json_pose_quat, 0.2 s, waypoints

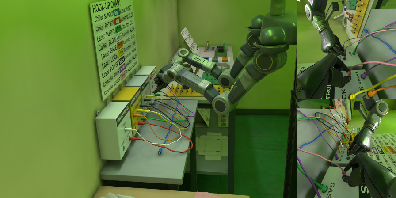R 630 -269 160, 69 9 -72, 2 99 14, 2, tips 12 34 124, 16 57 126, 7 45 63, -10 43 56, -22 42 51. L 630 -163 161, 69 -8 -72, -2 99 -13, 2, tips 14 -34 124, 17 -57 126, 7 -45 63, -10 -43 56, -22 -42 51. Base. Camera 266 1499 730, 23 -91 -34, -97 -21 -8
{"right": {"position": [0.630, -0.269, 0.160], "rotation": [0.370, 0.033, 0.926, 0.061], "gripper": 0.002, "thumb": [0.012, 0.034, 0.124], "index": [0.016, 0.057, 0.126], "middle": [0.007, 0.045, 0.063], "ring": [-0.010, 0.043, 0.056], "little": [-0.022, 0.042, 0.051]}, "left": {"position": [0.630, -0.163, 0.161], "rotation": [0.372, -0.034, 0.926, -0.059], "gripper": 0.002, "thumb": [0.014, -0.034, 0.124], "index": [0.017, -0.057, 0.126], "middle": [0.007, -0.045, 0.063], "ring": [-0.010, -0.043, 0.056], "little": [-0.022, -0.042, 0.051]}, "base": [0.000, 0.000, 0.000]}

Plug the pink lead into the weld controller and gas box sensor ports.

{"right": {"position": [0.634, -0.268, 0.156], "rotation": [0.371, 0.034, 0.926, 0.061], "gripper": 0.000, "thumb": [0.015, 0.048, 0.120], "index": [0.018, 0.043, 0.121], "middle": [0.006, 0.045, 0.063], "little": [-0.021, 0.042, 0.051]}, "left": {"position": [0.634, -0.163, 0.155], "rotation": [0.373, -0.034, 0.925, -0.059], "gripper": 0.000, "thumb": [0.016, -0.047, 0.120], "index": [0.018, -0.044, 0.121], "ring": [-0.010, -0.044, 0.055], "little": [-0.021, -0.041, 0.051]}, "base": [0.001, 0.000, 0.001]}
